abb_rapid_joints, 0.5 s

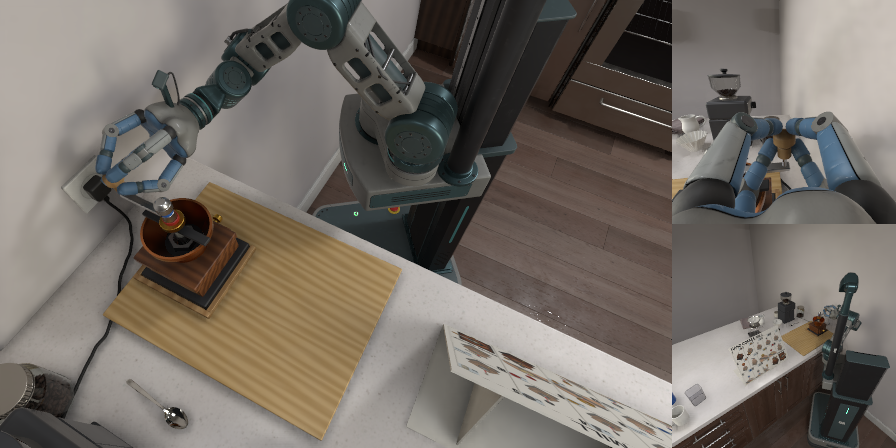R joints -93 123 38 103 -84 -12 84, 576 240 1149, 69 72 5, 53 -46 -71, 21, tips 0 -16 157, 17 0 157, 0 24 157, -24 0 157. Torso joints 590. Base. Camera 298 696 1699, -8 -49 -87, -99 15 1
MoveAbsJ [-92.7,123.0,38.1,103.4,-83.9,-12.1,84.2], vmax, fine, tool0;
g_MoveTo 21.4;
Set_thumb [0.0,-16.0,157.3];
Set_index [16.8,0.0,157.1];
Set_middle [0.0,24.4,157.1];
Set_ring [-23.6,0.0,156.7];
Set_torso [589.7];
Set_base [0.0,0.0,0.0];

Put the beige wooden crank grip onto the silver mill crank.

MoveAbsJ [-95.2,124.9,40.7,101.1,-83.6,-12.6,83.8], vmax, fine, tool0;
g_MoveTo 6.4;
Set_thumb [-1.0,-10.6,154.9];
Set_index [8.4,3.0,153.7];
Set_middle [-3.0,8.4,150.1];
Set_ring [-8.6,3.0,149.7];
Set_torso [590.7];
Set_base [-0.1,0.0,0.0];
